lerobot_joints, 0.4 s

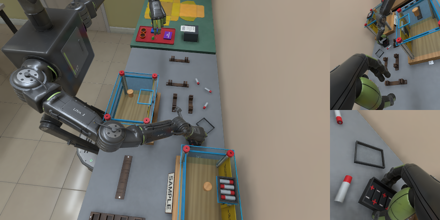R joints 70 24 -95 54 65 -35 28, 660 -160 20, 0 -1 -100, 96 27 0, 56, tips 15 9 124, 24 80 125, 6 81 126, -10 40 66, -22 39 59. L joints 94 86 -81 107 123 -73 -46, 394 335 312, 3 -8 -100, -41 91 -8, 33, tips 15 -23 124, 24 -71 126, 6 -71 125, -10 -40 66, -21 -39 60. Torso joints 449. Base. Camera 519 -572 892, -3 55 -83, 100 10 3
{"right_j1.pos": 70.2, "right_j2.pos": 24.0, "right_j3.pos": -94.9, "right_j4.pos": 53.8, "right_j5.pos": 64.6, "right_j6.pos": -34.5, "right_j7.pos": 27.9, "right_grip.pos": 59, "right_thumb_x.pos": 14.8, "right_thumb_y.pos": 9.1, "right_thumb_z.pos": 124.5, "right_index_x.pos": 24.1, "right_index_y.pos": 80.2, "right_index_z.pos": 125.3, "right_middle_x.pos": 6.2, "right_middle_y.pos": 80.9, "right_middle_z.pos": 125.7, "right_ring_x.pos": -10.0, "right_ring_y.pos": 40.1, "right_ring_z.pos": 65.9, "right_little_x.pos": -21.5, "right_little_y.pos": 38.8, "right_little_z.pos": 59.5, "left_j1.pos": 94.1, "left_j2.pos": 85.8, "left_j3.pos": -80.6, "left_j4.pos": 106.7, "left_j5.pos": 123.4, "left_j6.pos": -72.7, "left_j7.pos": -45.6, "left_grip.pos": 35, "left_thumb_x.pos": 15.1, "left_thumb_y.pos": -22.6, "left_thumb_z.pos": 124.2, "left_index_x.pos": 24.2, "left_index_y.pos": -71.1, "left_index_z.pos": 125.9, "left_middle_x.pos": 6.3, "left_middle_y.pos": -70.8, "left_middle_z.pos": 125.2, "left_ring_x.pos": -9.9, "left_ring_y.pos": -40.3, "left_ring_z.pos": 66.2, "left_little_x.pos": -21.1, "left_little_y.pos": -39.3, "left_little_z.pos": 59.6, "t1.pos": 448.7, "forward.pos": 0.0, "left.pos": 0.0, "turn_left.pos": 0.0}

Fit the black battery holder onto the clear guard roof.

{"right_j1.pos": 70.2, "right_j2.pos": 24.0, "right_j3.pos": -94.9, "right_j4.pos": 53.8, "right_j5.pos": 64.5, "right_j6.pos": -34.5, "right_j7.pos": 28.0, "right_grip.pos": 41, "right_thumb_x.pos": 15.7, "right_thumb_y.pos": 19.5, "right_thumb_z.pos": 124.5, "right_index_x.pos": 23.0, "right_index_y.pos": 75.1, "right_index_z.pos": 125.4, "right_middle_x.pos": 6.2, "right_middle_y.pos": 75.9, "right_middle_z.pos": 124.9, "right_ring_x.pos": -10.0, "right_ring_y.pos": 40.1, "right_ring_z.pos": 63.9, "right_little_x.pos": -21.5, "right_little_y.pos": 39.8, "right_little_z.pos": 57.5, "left_j1.pos": 94.1, "left_j2.pos": 85.9, "left_j3.pos": -80.6, "left_j4.pos": 106.7, "left_j5.pos": 123.4, "left_j6.pos": -72.7, "left_j7.pos": -45.6, "left_grip.pos": 35, "left_thumb_x.pos": 15.8, "left_thumb_y.pos": -21.8, "left_thumb_z.pos": 124.2, "left_index_x.pos": 24.2, "left_index_y.pos": -71.2, "left_index_z.pos": 125.9, "left_middle_x.pos": 5.6, "left_middle_y.pos": -71.3, "left_middle_z.pos": 125.2, "left_ring_x.pos": -9.9, "left_ring_y.pos": -40.3, "left_ring_z.pos": 66.2, "left_little_x.pos": -20.8, "left_little_y.pos": -39.3, "left_little_z.pos": 59.7, "t1.pos": 448.7, "forward.pos": 0.0, "left.pos": 0.0, "turn_left.pos": 0.0}
